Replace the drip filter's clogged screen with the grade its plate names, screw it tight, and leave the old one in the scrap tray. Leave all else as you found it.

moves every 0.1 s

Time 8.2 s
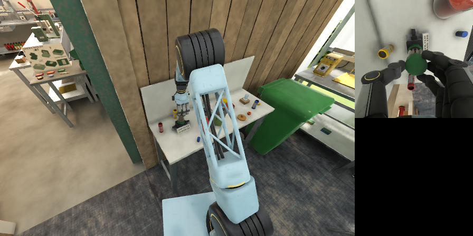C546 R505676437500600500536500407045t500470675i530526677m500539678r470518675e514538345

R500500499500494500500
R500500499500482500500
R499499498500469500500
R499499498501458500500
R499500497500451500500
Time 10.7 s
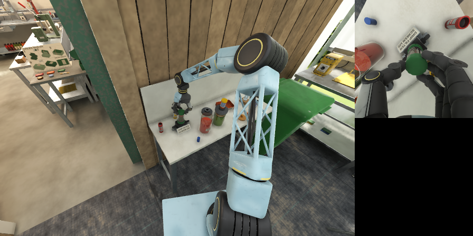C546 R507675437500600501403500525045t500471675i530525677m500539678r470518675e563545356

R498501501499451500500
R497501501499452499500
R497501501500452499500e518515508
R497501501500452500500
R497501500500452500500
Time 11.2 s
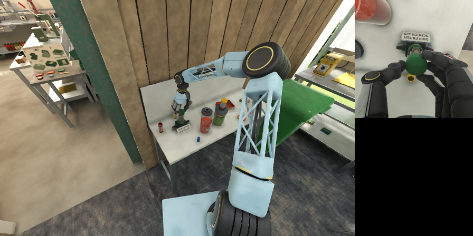C546 R506675438499600500420499440045t500471675i530525677m500539678r470518675e573552360

R496501500500453499500
R496501499500454499500e515517508
R496501499500454500500
R497501498500454500500
R497501498500454500500
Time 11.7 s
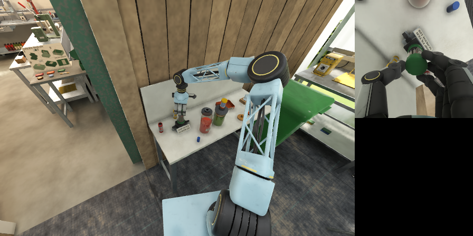C546 R505675438500600500492500400045t500471675i530525677m500539678r470518675e582561363

R497501498500453500500e514517506
R497501497500453500500t500525491m500479495
R497501497501458500500t500512497i500495499m500489499r500499500
R498501497501466500500t500499500i500500501m500499500r500501500e510512503
R499501498500478500500i500501500m500501500
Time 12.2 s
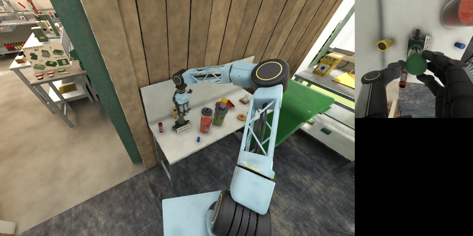C546 R505674437500600500561500421048t500469676i530526678m500540678r470518675e588568366

R499502499500490500500r500501500
Rt500500499m500501500r500502500
Rt500499500i500501500m500501500r500503500
Rt500494500i500506500m500505500r500508501
Rt500489500i500514500m500509499r500520502
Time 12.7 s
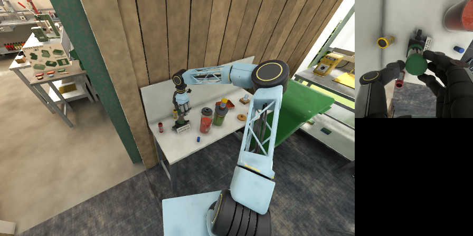C546 R504675437500600500565500424055t500466675i530530677m500544678r470523675e588570366

R500501499500502500500i500516500m500507499r500522502
R502500499500512500500t500494500i500509500m500502500r500514502
R503499499500524500500i500502500m500499500r500505501
R503499498500534500500i500498501m500497501r500500501
R503500499500541500500m500497500e492486494
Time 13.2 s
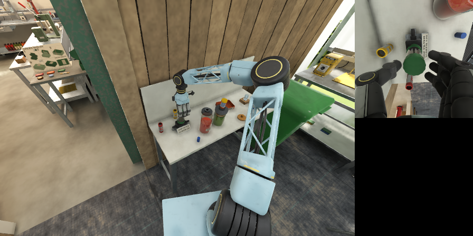C546 R505675437500600500531500405066t500458675i530541678m500547678r470540678e586566365

R502500499500544500500m500497500
R501500500500545500500m500497500
R500499500500546500500m500497500
R500499500500546500500m500497500e486485494
R501499500500546500500m500497500
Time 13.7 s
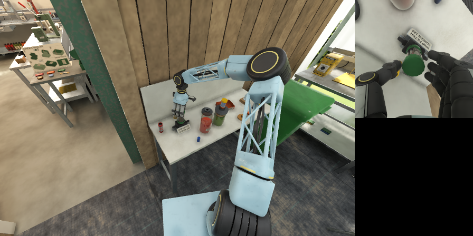C546 R506675437500600500450500413062t500458675i530540678m500543678r470540678e579557362

R500499500500546500500m500497500
R499499500500547500500m500497500
R500500500500548500500e483486494
R501500500500548500500
R500500500500548500500
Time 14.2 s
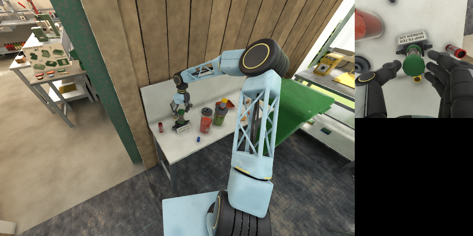C546 R506675437500600500402500483059t500458675i530540678m500540678r470540678e569550358

R499499500500548500500
R500499500500548500500e481489494
R501499500500548500500
R500500500500547500500
R500500500500547499500
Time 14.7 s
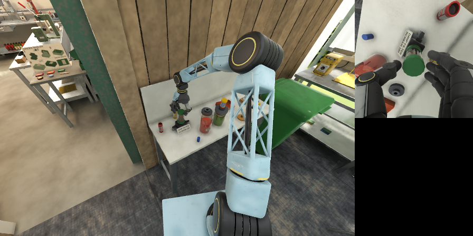C546 R506675437500600500424500565059t500458675i530540678m500540678r470540678e559543355

R500500500500548500500e481491494
R500499499500548500500
R501499499500548500500
R499499500500548500500e480494494
R499500500500549500500
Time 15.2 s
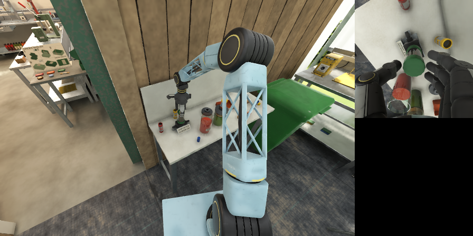C546 R506675437499600499503501600059t500458675i530540678m500540678r470540678e548539352

R500500500500550499500
R500500500500550499500e480495495
R500500500501550500500
R501500500501550500500
R500499499500550500500
